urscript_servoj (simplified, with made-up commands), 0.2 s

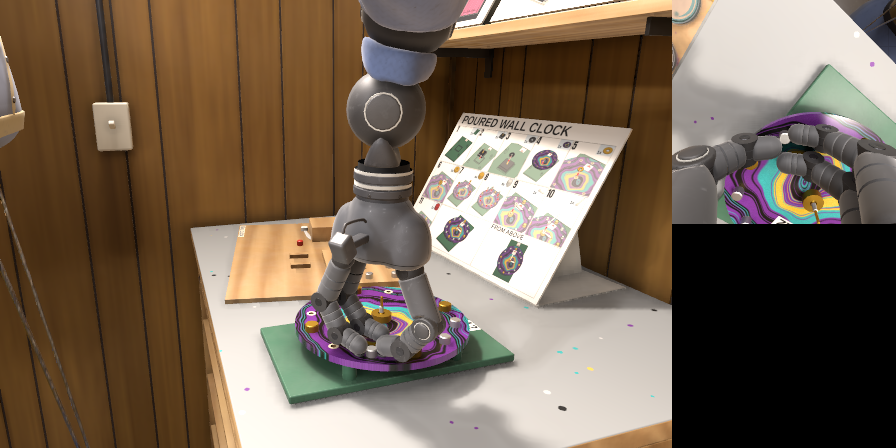R joints 90 56 -114 121 -68 -11 27, 584 -315 45, -1 2 -100, -58 82 3, 0, tips 0 -14 159, 15 13 161, -15 4 156. Torso joints 771. Camera 385 -804 337, 29 92 -27, 95 -30 0
servoj([1.5710, 0.9699, -1.9893, 2.1087, -1.1924, -0.1931, 0.4799])
rq_move(255)
set_thumb([0.000, -0.014, 0.159])
set_index([0.015, 0.013, 0.161])
set_middle([-0.015, 0.004, 0.156])
set_torso([0.771])

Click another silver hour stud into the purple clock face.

servoj([1.5598, 0.9673, -1.9919, 2.1019, -1.1827, -0.2007, 0.4738])
set_thumb([0.000, -0.004, 0.154])
set_index([0.015, 0.002, 0.155])
set_middle([-0.015, 0.003, 0.156])
